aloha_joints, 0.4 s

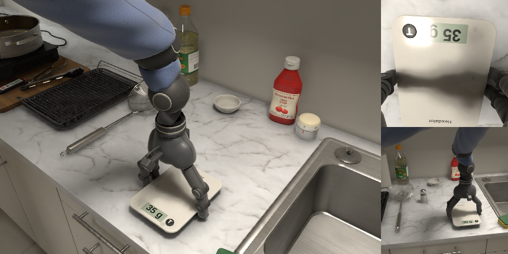R joints -29 115 -9 101 -46 14 22, 559 -763 30, 1 0 -100, 1 100 0, 134, tips 0 -83 176, 15 74 178, -15 74 178. Torso joints 783. Camera 156 -1139 612, 63 51 -59, 63 -78 -1
[-0.504, 2.012, -0.163, 1.763, -0.803, 0.245, 0.386, 0.88, 0.000, -0.083, 0.176, 0.015, 0.074, 0.178, -0.015, 0.074, 0.178, 0.783]

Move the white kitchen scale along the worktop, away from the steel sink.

[-0.563, 2.036, -0.070, 1.858, -0.819, 0.184, 0.496, 0.79, 0.000, -0.063, 0.180, 0.015, 0.056, 0.180, -0.015, 0.057, 0.180, 0.783]
